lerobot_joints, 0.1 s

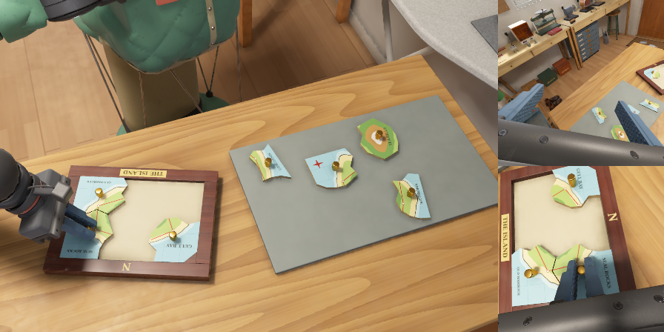R joints 123 98 -115 132 -76 70 -23, 536 -443 42, 28 43 -86, 83 -55 0, 12. L joints 91 57 -44 110 -81 71 -18, 717 245 461, 58 -67 -46, -81 -42 -40, 110. Torso joints 483. Camera 1066 -466 913, -46 32 -83, 57 82 0
{"right_j1.pos": 123.0, "right_j2.pos": 97.9, "right_j3.pos": -115.0, "right_j4.pos": 131.6, "right_j5.pos": -76.4, "right_j6.pos": 69.7, "right_j7.pos": -22.7, "right_grip.pos": 11, "left_j1.pos": 90.9, "left_j2.pos": 57.1, "left_j3.pos": -44.4, "left_j4.pos": 110.1, "left_j5.pos": -81.0, "left_j6.pos": 71.0, "left_j7.pos": -17.8, "left_grip.pos": 100, "t1.pos": 482.7}

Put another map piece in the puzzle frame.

{"right_j1.pos": 123.0, "right_j2.pos": 98.0, "right_j3.pos": -114.9, "right_j4.pos": 131.6, "right_j5.pos": -76.8, "right_j6.pos": 69.6, "right_j7.pos": -22.9, "right_grip.pos": 29, "left_j1.pos": 90.9, "left_j2.pos": 57.1, "left_j3.pos": -44.4, "left_j4.pos": 110.1, "left_j5.pos": -81.0, "left_j6.pos": 71.0, "left_j7.pos": -17.8, "left_grip.pos": 100, "t1.pos": 482.7}
